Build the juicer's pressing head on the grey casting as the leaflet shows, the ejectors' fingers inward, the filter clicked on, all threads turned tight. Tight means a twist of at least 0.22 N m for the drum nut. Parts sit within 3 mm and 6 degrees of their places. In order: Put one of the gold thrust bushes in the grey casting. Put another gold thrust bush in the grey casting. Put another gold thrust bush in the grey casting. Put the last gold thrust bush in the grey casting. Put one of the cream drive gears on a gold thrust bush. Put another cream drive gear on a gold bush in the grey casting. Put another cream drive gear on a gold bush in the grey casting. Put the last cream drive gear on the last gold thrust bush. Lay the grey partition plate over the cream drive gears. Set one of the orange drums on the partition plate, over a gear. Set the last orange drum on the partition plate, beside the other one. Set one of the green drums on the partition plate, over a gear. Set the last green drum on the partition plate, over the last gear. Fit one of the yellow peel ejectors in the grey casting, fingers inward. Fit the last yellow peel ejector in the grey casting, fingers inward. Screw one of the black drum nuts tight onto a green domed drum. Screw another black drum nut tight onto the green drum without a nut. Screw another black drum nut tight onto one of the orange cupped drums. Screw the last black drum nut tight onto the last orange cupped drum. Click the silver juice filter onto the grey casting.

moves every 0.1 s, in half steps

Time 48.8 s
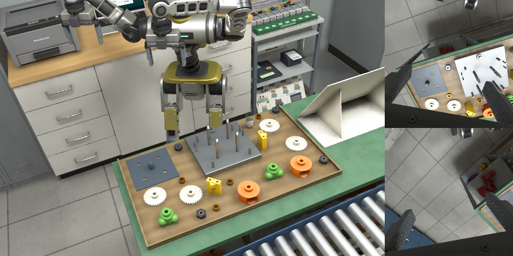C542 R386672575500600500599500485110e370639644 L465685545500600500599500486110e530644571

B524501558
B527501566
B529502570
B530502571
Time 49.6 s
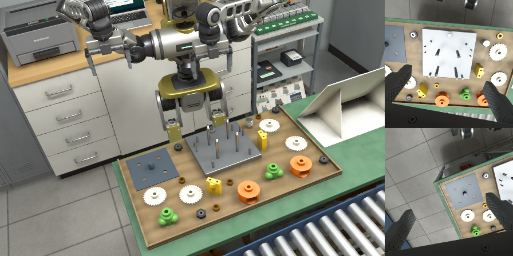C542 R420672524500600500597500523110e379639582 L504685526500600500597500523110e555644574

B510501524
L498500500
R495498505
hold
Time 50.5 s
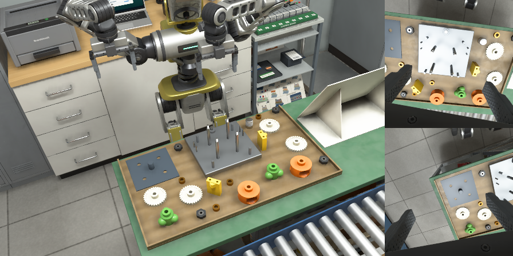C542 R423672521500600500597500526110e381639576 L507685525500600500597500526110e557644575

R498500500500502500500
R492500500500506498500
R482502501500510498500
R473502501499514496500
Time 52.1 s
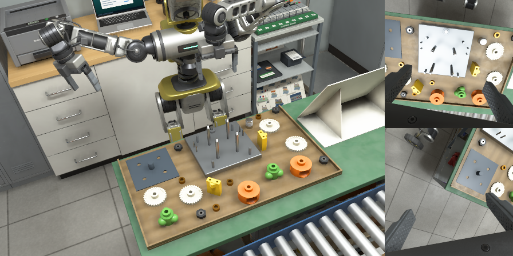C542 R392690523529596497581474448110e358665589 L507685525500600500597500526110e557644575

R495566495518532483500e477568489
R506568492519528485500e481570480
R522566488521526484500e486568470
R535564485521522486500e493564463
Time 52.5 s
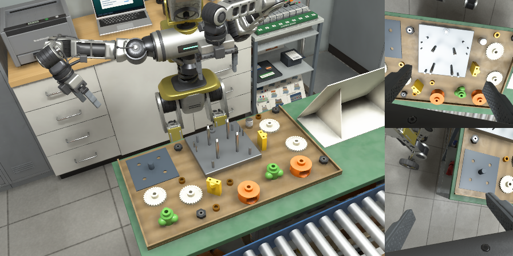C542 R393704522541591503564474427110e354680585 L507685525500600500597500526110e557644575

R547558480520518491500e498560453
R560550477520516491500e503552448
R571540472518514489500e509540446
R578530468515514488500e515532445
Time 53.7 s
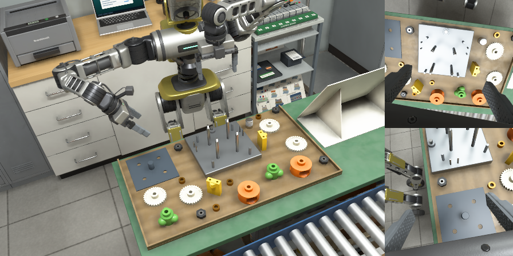C542 R440719505557580516535493407110e366691552 L507685525500600500597500526110e557643575

R552498485506512507500e524464473
R544498485504514509500e523462478
R536496487502514510500e522462482
R528496487502514508500e519466487
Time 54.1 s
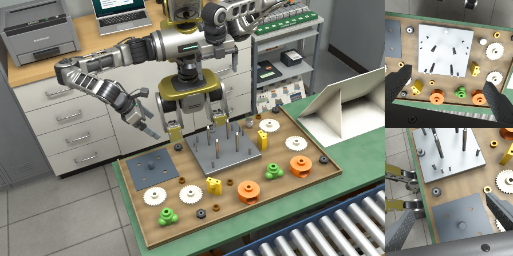C542 R450719502553584513526499403110e371682546 L507685525500600500597500526110e557643575

R521498486500512508500e520466489
R515498488500512508500e518466491
R514496488500512508500e514470497
R508496490500510506500e514474497
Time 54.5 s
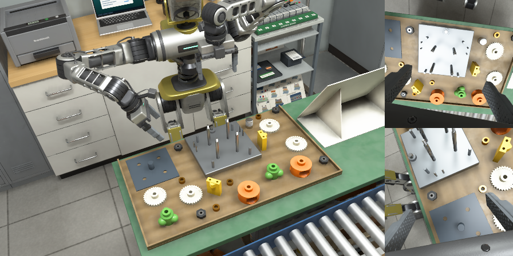C542 R454718499549587509516501401110e375675544 L507685525500600500597500526110e557643575

R506498490497508505500e510478499
R504498493499508504500e506484500
R503498495499506504500
hold
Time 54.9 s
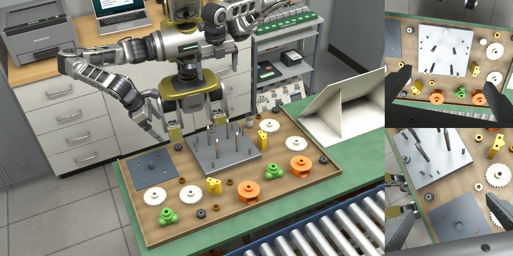C542 R455717497546588505511500401110e377672544 L507685525500600500597500526110e557643575

hold
R508518490500508500500 L511516510504492501500
R516538475500518500460 L524534521509484502500
R528558462500526500460e520502481 L538552529512476505500
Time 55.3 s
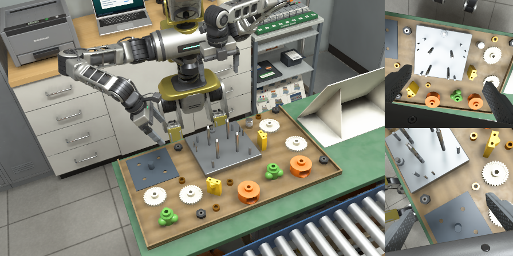C542 R457721495546589502504500400106e378672543 L509688527499600503595500531110e561644575

R534570454500534498460e529502474 L547564538514472507460
R535578452500536498461e534506471 L550570543517468508460
R535582450500536500500 L550570543517468508460
R532584448500536500500e544522462 L550570541515468509460
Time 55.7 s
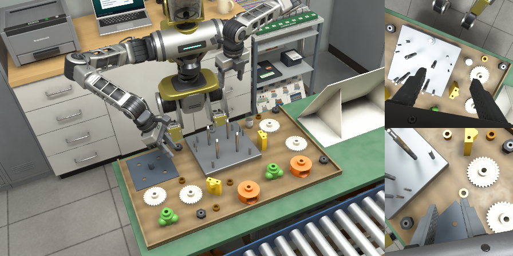C542 R464738484546588491479500402036e386673536 L520703536492599513585500552068e575650580

R531582453498534500500e539532465 L550574541515468511467
R524568465498526499500e532528473 L550574541513468511500
R515550480500516498500 L550574541513470511500
R506526490500508500500 L548576542513470511500
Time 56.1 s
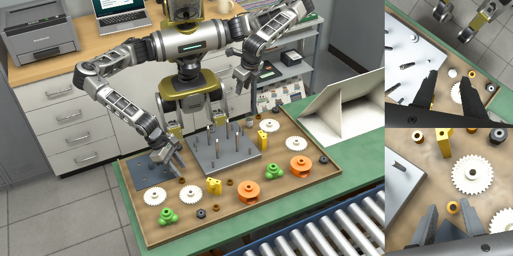C542 R469752477543588482461501408036e393679530 L531719545480596520570500571035e589659588

L548578542512468514500e556548552
L547580540510468514500
L547582538509472512500
L542584535507474513500e542574553
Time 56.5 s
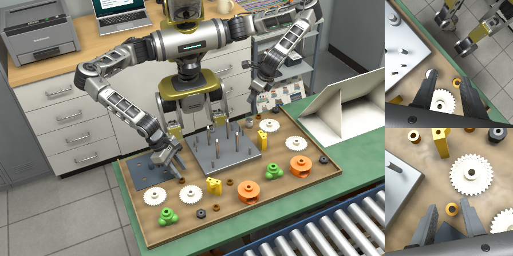C542 R469753477543588481460500409036e394679530 L541737554465591521552500585035e601671599

L537582532507476511500e536576551
L526570522504484507500e524562537
L513554509501492504500
L505530503
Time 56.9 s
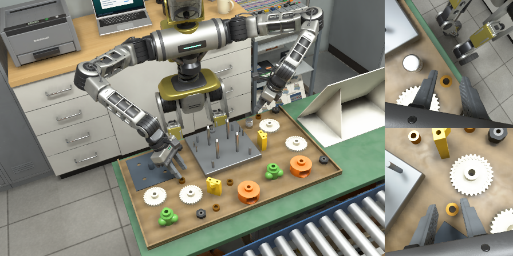C542 R470753477543588481460500409036e394679530 L546752558457588519541500591035e606684607

hold
L500500500
hold
R500504500
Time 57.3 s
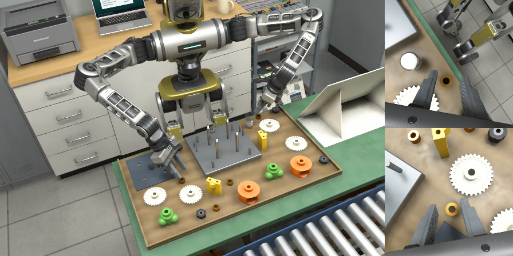C542 R469754477543588481460500409036e394679530 L547754559457588519541500591035e606685607

R500518500
R500532498
R500534498
R500530500
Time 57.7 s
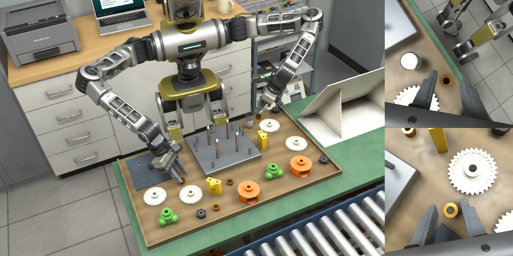C542 R469760476543588482460500409036e395682529 L547753558457588519541500591035e606685607

R500524500
R500518500
R498512500e496518499
R498508500e490518502
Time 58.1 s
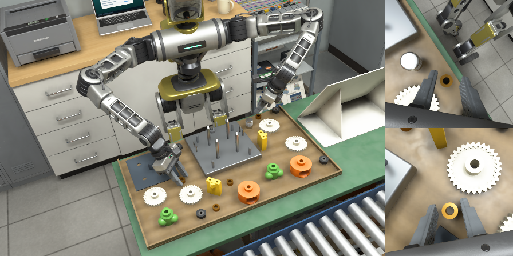C542 R469763476543588481460500409036e395684528 L547754559457588519541500591035e606685607

hold
hold
hold
R502500500500500498477
hold
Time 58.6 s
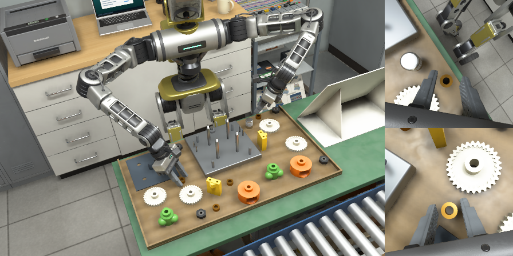C542 R469763476543588481460500409036e394686528 L547753558457588519541500591035e606685607

R500500500
hold
R500486500
R502462501498498500500
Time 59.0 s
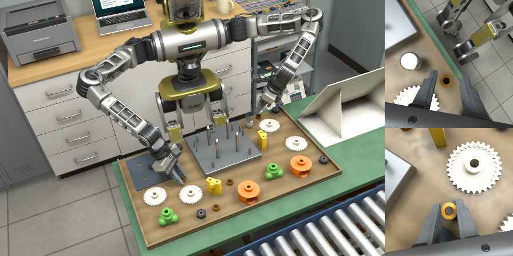C542 R469763476543588481460501409022e394685529 L547753558457588519541500591035e606685607

R517440510498490500500
R535428522500478502500
R550426533502468501500
R556432535500462500500
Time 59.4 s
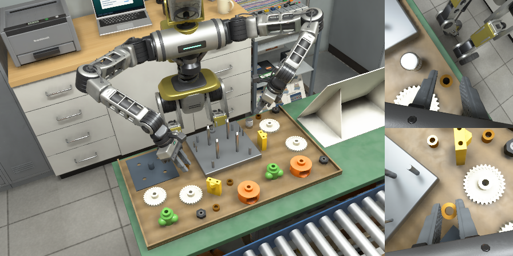C542 R476748481545588487473500404022e395680529 L547753558457588519541500591035e606685607

R557440537500462500500
R556446535500462500500
R556450535502462500500
R559454537502462500500
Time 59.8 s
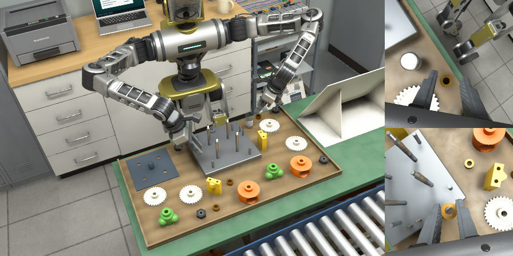C542 R488736488547588501502500400022e402678527 L547753559457588519541500591035e606685607

R559458537500462500500e549484490
R557462537500464500500
R550472533500468500500
R539486525500474498500
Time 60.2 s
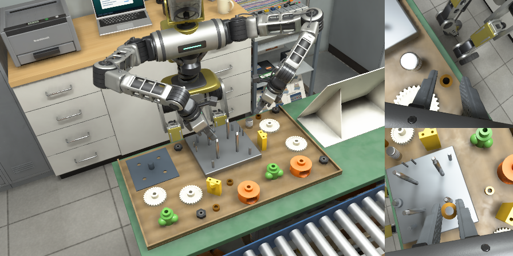C542 R500728496545589514529500404022e413675524 L547753559457588519541500591035e606685607

R524498514500484498500
hold
hold
R500498500500500500500
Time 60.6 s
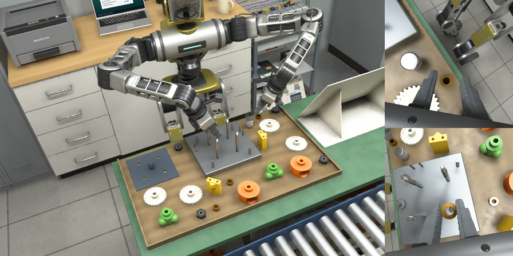C542 R503727498544588517536500407022e416676524 L546753558457588519541500591035e606685607

R500500500
R500506500 L500504500
R498516499 L500514500
R498524499 L498520500
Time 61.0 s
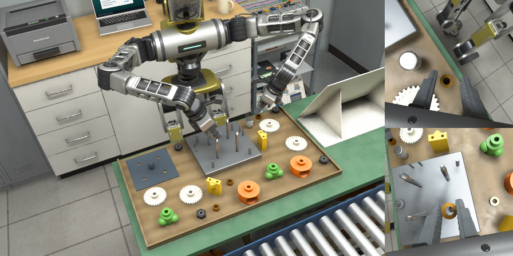C542 R503729498544588517536500407022e416677523 L546755559457588519541500591035e606685607

R500526500 L498520500
R500528500 L500518500
R500532500 L502516500
R500542500 L500516500
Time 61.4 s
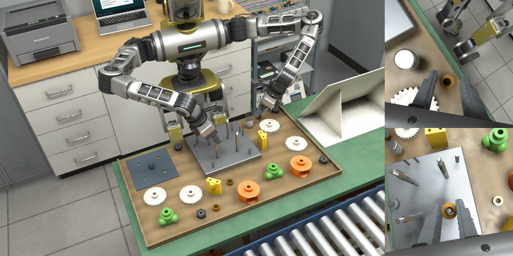C542 R503736498544588517536500407022e416680523 L546759559457588519541500591035e606687606

R500550500 L500514500
R500558500 L500512500
R500564500 L500510500
R500562500e507520496 L500510500
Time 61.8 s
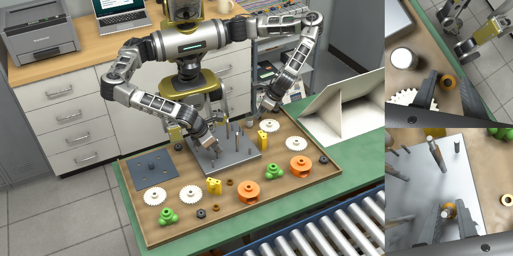C542 R503749498544588517536500407022e416686522 L546762559457588519541500591035e606688605

R500552498e509520496 L500508500
R500536498 L500506500
R500524500 L500506500e500510500
R500512500 L500504500e500512500
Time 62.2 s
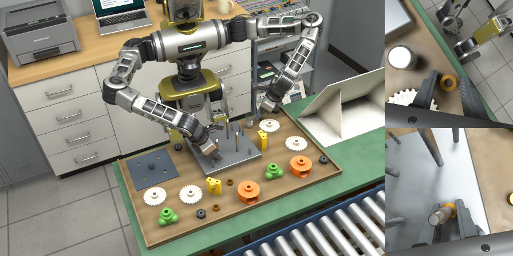C542 R503757498544588517536500407022e417690521 L546763559457588519541500591035e606689605

R500508500 L500502500
hold
hold
R500500500500500502513 L500500500500500500477
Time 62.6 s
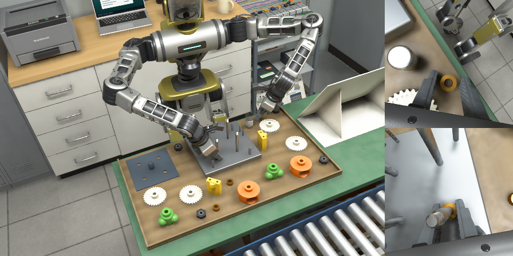C542 R503757498544588517536500407025e417690521 L546763559457588519541500591035e606689605

hold
hold
hold
R500496500 L500498500
R500472500 L500480498
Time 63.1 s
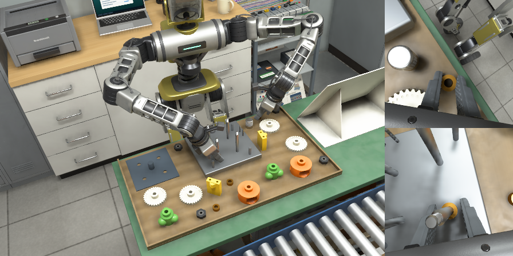C542 R503757498543589517536500407035e418690521 L546763559457588519541500591021e606689605

R500442500 L498460492
R500412502 L488444476
R500400500e496450507 L477438456
R498402490500504498500e496454507 L468438438
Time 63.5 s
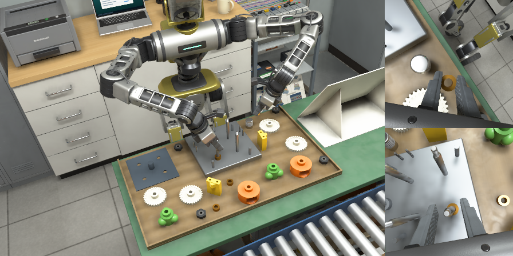C542 R503740498543589517536500407035e416682522 L544752553457588519541500591021e605685602

R497416478501508496500e500464506 L463442429
R497444455502518493500 L460448425
R495470433504528491500 L460450423
R494496419503534489500 L461454421
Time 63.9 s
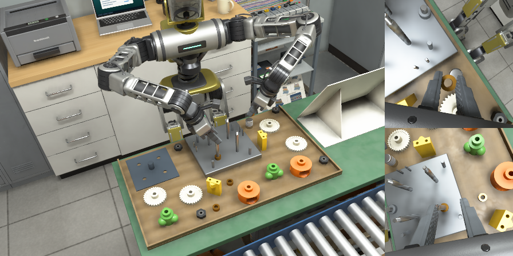C542 R503727489549586512523500403035e416677523 L536740537457588519541500591021e597680587

R493512415503536487500 L459456420
R495524415501536487500 L459460420
R492532413499536486500 L459462420
R492540413499536486500 L459466420e430486437
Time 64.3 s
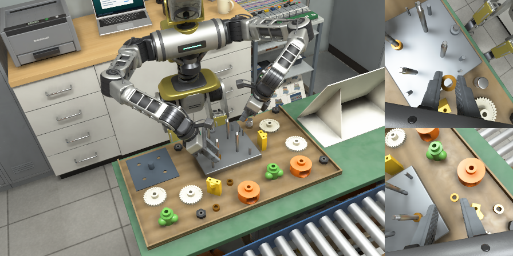C542 R501731470559581498497500400035e417684522 L527731520457588519541500591021e585677572

R492544413497536486500 L460470423
R495550415497536488500 L468482438
R493554417497536488500 L479496458
R496552429495532489500 L491500480
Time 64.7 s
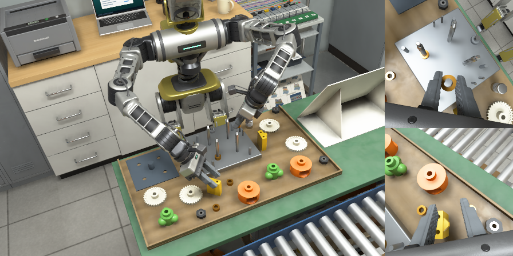C542 R499742452564575481470501405035e423693520 L520727506457588519541500591021e572676562

R496550445494524493500 L499500494
R498544469497512497500
R499538490
R500524498
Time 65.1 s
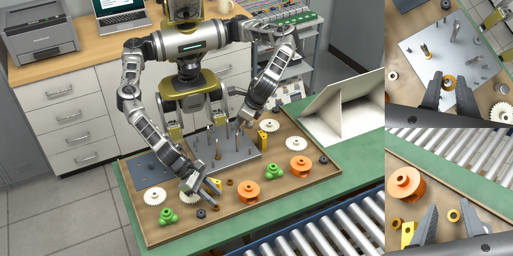C542 R499752444564572473460501408035e427700521 L520727506457588519541500591021e571676562

L500500500
hold
hold
R500508500500502500500 L500512500
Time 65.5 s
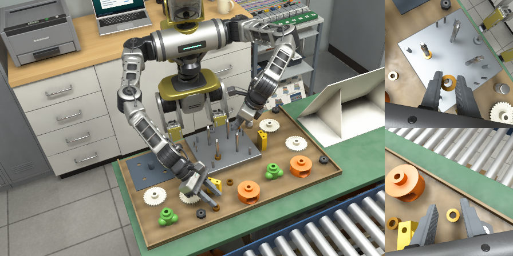C542 R499753444564572472460500408035e428701521 L520727506457588519541500591021e571676562

R500518500 L500524500
R500522500 L500528500
R502518500 L500526500
R500518500 L500530500
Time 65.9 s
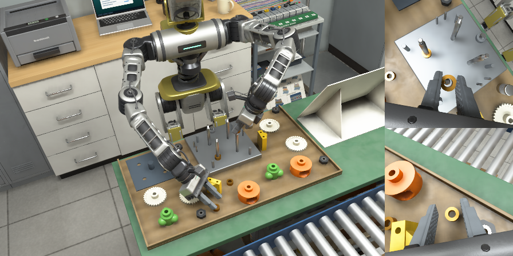C542 R499757444563572472459500409035e428703521 L520733506457588519541500591021e572679561

R500516498 L500536500
R500514498 L500546500
R500514500 L500554500
R500512502 L500560500
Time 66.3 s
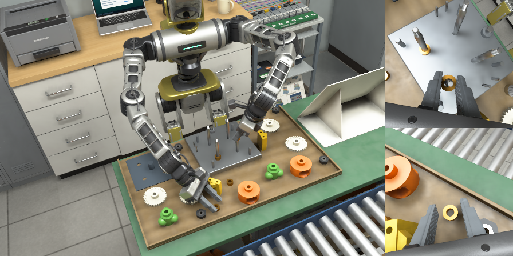C542 R499760444563572472459500409035e430705521 L520742506457588519541500591021e572684560

R500510502 L500564500
R500508500 L500558500e497522497
R500508500 L500546500
R500506500 L500530500
